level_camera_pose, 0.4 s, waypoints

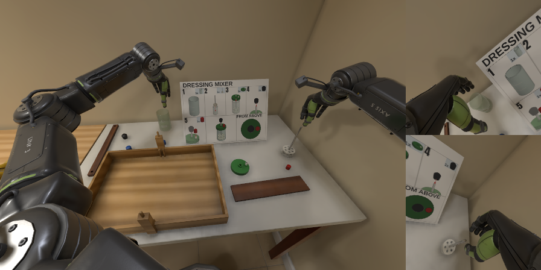R 397 332 472, 1 100 0, 37 0 93, 29, tips 15 24 124, 21 68 125, 4 69 125, -12 70 122, -28 72 109. L -166 315 609, 0 100 -1, 5 -1 -100, 83, tips 15 2 124, 21 -96 125, 4 -96 125, -12 -97 122, -28 -97 106. Base. Head 28 41. Camera 523, 0 66 75, 100 0 0
R599583368501600500537500593029t500500500i500500500m500500500r500500500l500500500 L459579402500600499505499400083t500500500i500500500m500500500r500500500l500500500 B500500500 E500500

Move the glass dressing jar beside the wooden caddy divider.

R599583368501600500537500593030i500502500m500501500 L448596415501600500521500402083i500499501l500499500 E499500
